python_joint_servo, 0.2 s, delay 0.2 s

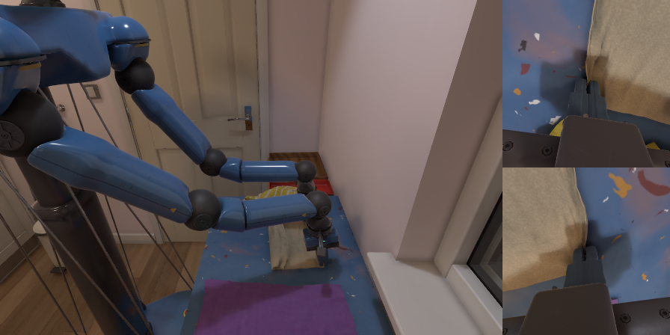R joints -20 41 44 -2 -77 -74, 654 -18 835, 14 1 -99, 99 7 14, 3. L joints -6 30 62 -1 -86 -80, 639 163 835, 13 1 -99, -99 -7 -13, 3. Torso joints 708. Base. Camera 494 -612 1504, -7 87 -48, 100 6 -5
right.servo_j([-0.346, 0.708, 0.773, -0.042, -1.345, -1.292])
right.gripper.move(0.003)
left.servo_j([-0.104, 0.529, 1.090, -0.026, -1.494, -1.394])
left.gripper.move(0.003)
torso.move(0.708)
base.move(0.000, 0.000, 0.000)

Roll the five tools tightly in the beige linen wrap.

right.servo_j([-0.346, 0.700, 0.792, -0.042, -1.356, -1.292])
right.gripper.move(0.004)
left.servo_j([-0.104, 0.524, 1.101, -0.025, -1.504, -1.394])
